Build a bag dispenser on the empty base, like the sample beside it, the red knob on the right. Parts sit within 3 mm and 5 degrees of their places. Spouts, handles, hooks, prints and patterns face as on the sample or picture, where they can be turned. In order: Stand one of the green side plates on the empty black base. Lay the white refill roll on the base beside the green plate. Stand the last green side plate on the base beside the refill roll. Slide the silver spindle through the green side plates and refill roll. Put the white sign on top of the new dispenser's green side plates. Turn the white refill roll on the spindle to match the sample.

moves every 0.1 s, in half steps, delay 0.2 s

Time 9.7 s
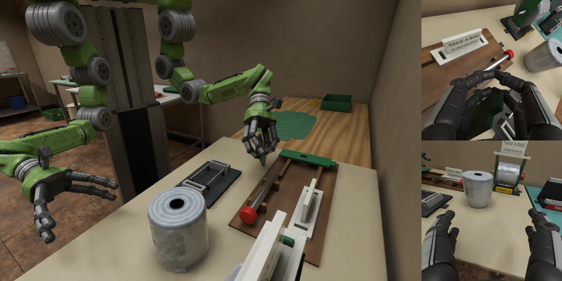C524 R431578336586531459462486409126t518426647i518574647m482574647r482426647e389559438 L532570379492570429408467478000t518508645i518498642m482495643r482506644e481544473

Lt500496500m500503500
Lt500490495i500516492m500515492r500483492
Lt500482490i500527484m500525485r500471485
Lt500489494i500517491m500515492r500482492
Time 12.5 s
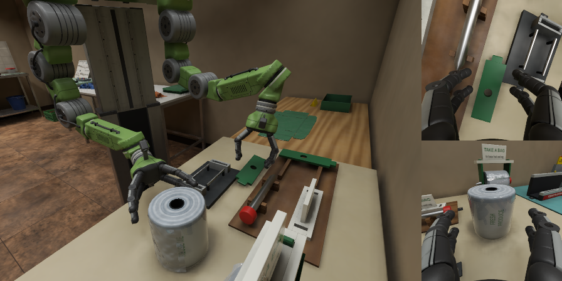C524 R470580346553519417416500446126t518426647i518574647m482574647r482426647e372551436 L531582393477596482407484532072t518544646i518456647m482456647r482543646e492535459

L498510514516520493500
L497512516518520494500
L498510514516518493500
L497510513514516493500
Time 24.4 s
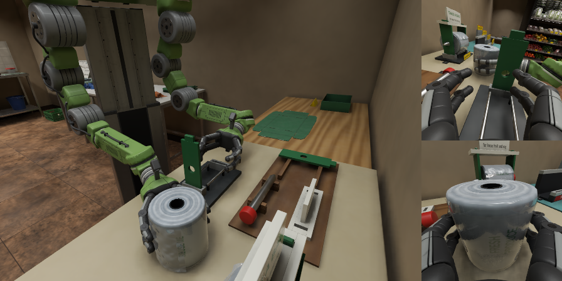C524 R480586331553519417416500446111t518438647i518565647m482565647r482437647e387555427 L500574382454514412411487545071t519544646i518457647m482456646r482544647e469553483

R499488502t500535499i500447495m500447495r500552494 L553500518527482505500
R503470503503502500500 L553500518527480505500
R509446505507502498500 L551500517526480503500
R518422507514502496500m500449496 L548500517526482503500
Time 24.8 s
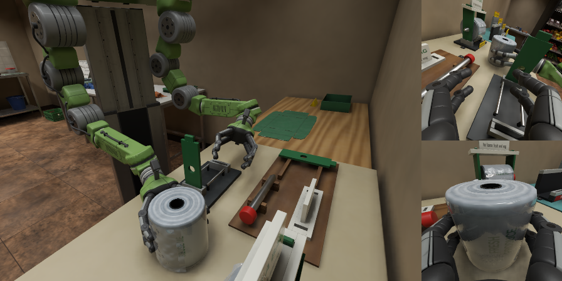C524 R480586331552519417416500446106t518439647i518561647m482562647r482440647e387555428 L514575386466532412407475527071t519544646i518457647m482456646r482544647e470551483

R521404512521504497500 L548498517527482505500
R532390518526506493500 L548498517527480505500
R539390525529508493500 L547500516526480503500
R544394534532510493500e538460479 L547500516526482503500
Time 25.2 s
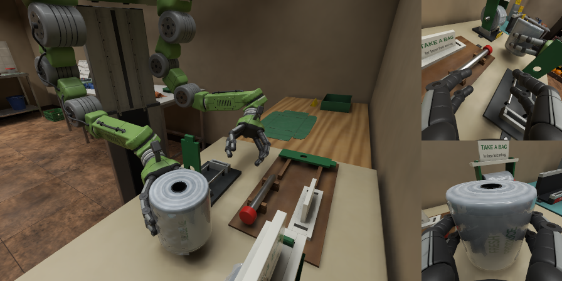C524 R483573332551527418414507449106t518440647i518562647m482562647r482440647e388546427 L526576389476548415406468508071t519544646i518457647m482456646r482544647e474548481

R545402543535510493500 L547498516526482503500e528492485
R547412552535510490500 L547496516527480505500
R548426558535512490500 L546498517527480505500
R546440564535512490500 L546496517526482503500
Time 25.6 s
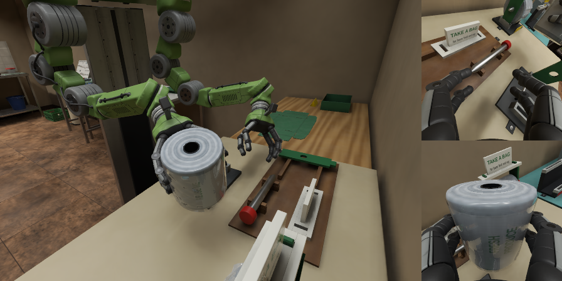C524 R492553339547544424412522458106t518440647i518562647m482562647r482440647e395536423 L537577392486563423407465489071t519544646i518457647m482456646r482544647e478546478

R545452568535512490500 L546496517526482503500
R539468572535514490500 L544496516529480503500
R537478575534514487500 L544498516529480503500
R532490574534514487500 L544498516526480503500
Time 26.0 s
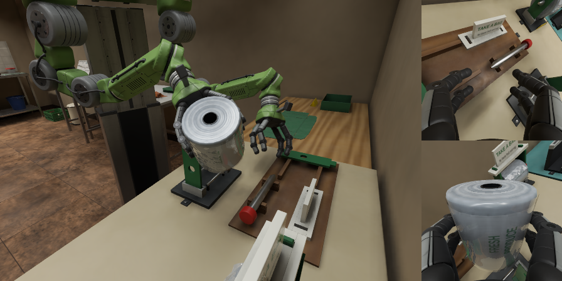C524 R501543351545558432411535472106t518440647i518562647m482562647r482440647e405528420 L546577395492574434410466472071t519544646i518457647m482456646r482544647e485542474

R528498573533514488500 L546498517526480503500
R519508571533514488500 L546500517526482503500
R511516569535514490500 L544500516527482505500
R502524564535512490500 L543502515527480505500
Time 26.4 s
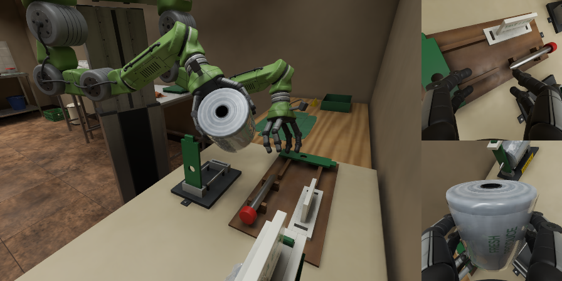C524 R510541368544572446413549494106t518440647i518562647m482562647r482440647e413524421 L558577400499587451418471451071t519544646i518457647m482456646r482544647e493537469

R492532556534512487500 L543502515527480502500
R480542549534512487500 L543506515527480502500
R467550540536512488500 L543506515526480503500
R453560528535510490500 L544510513526482503500
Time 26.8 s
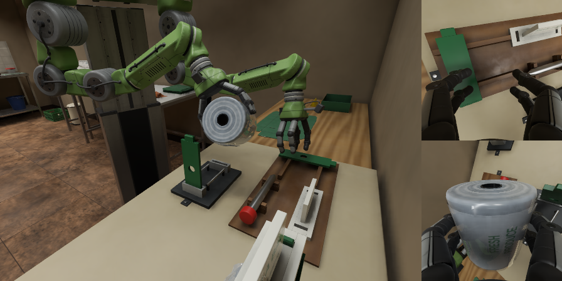C524 R512546381545579459417554513106t518440647i518562647m482562647r482440647e413526422 L567578403501594467426478437071t519544646i518457647m482456646r482544647e502531463

R443566518533510491500 L544512513526482503500
R440564510530510492500 L538512511524482502500
R442558504525508492500 L532512508520484501500
R453540500518504494500 L523508506514490502500
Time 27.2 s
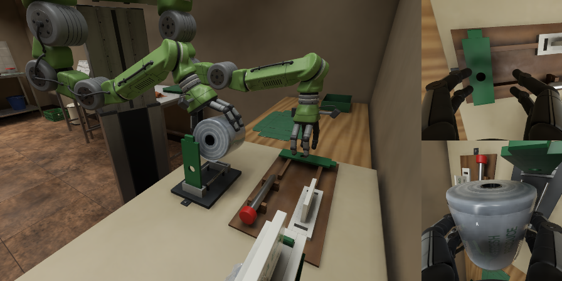C524 R504560390550584478424554536106t518440647i518562647m482562647r482440647e402533423 L578581406501599488437491423071t519544646i518457647m482456646r482544647e512525456

R470522499510502498500 L513504506508494499500
R486506498
hold
R496494502500500500500 L497498500500500500500
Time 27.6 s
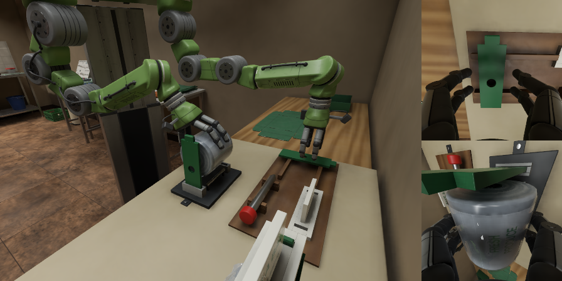C524 R495570390553584488429552547106t518440647i518562647m482562647r482440647e392537425 L584583408500600500444500417071t519544646i518457647m482456646r482544647e519520451

hold
hold
hold
hold
